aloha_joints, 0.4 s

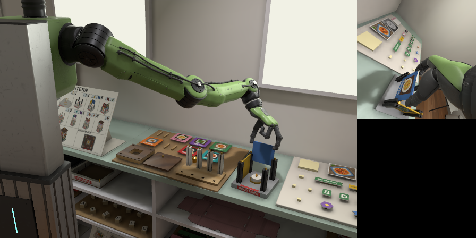R joints 34 51 41 -93 75, 353 -702 162, -22 8 -97, -45 -89 3, 81, tips 15 -2 125, 24 95 125, 6 93 126, -10 42 59. Torso joints 741. Base. Camera -830 -626 685, 91 20 -35, 22 -98 1
[0.592, 0.893, 0.708, -1.624, 1.316, 0.84, 0.015, -0.002, 0.125, 0.024, 0.095, 0.125, 0.006, 0.093, 0.126, -0.010, 0.042, 0.059, 0.741, 0.000, 0.000, 0.000]

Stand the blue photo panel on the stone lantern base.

[0.582, 0.870, 0.649, -1.541, 1.354, 0.69, 0.016, 0.004, 0.126, 0.023, 0.090, 0.126, 0.006, 0.093, 0.126, -0.010, 0.042, 0.059, 0.741, 0.000, 0.000, -0.001]
